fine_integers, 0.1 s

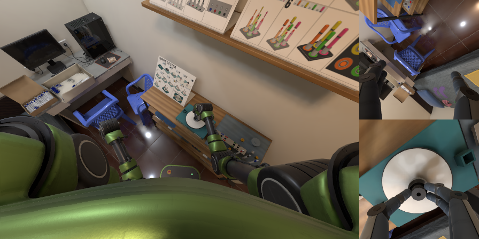R 566 -100 91, -4 -3 -100, -89 -46 5, 27, tips 0 -24 145, 12 19 145, -12 21 146. L 327 462 215, 42 39 -82, -90 5 -44, 126, tips 0 75 145, 12 -74 147, -12 -74 147. Base. Camera 95 6 981, 44 4 -90, 8 -100 0
56582,-9990,9097,26420,-16156,-326,2706,0,-2425,14520,1151,1869,14511,-1151,2113,14590,32653,46159,21491,-18282,17534,-505,12610,0,7516,14544,1152,-7405,14655,-1151,-7404,14655,0,0,0

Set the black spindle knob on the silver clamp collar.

56680,-9936,9133,26429,-16147,-297,3973,0,-2925,14520,1152,2712,14615,-1151,2813,14590,32656,46167,21489,-18284,17535,-507,12610,0,7519,14542,1151,-7410,14652,-1151,-7410,14652,1,2,0
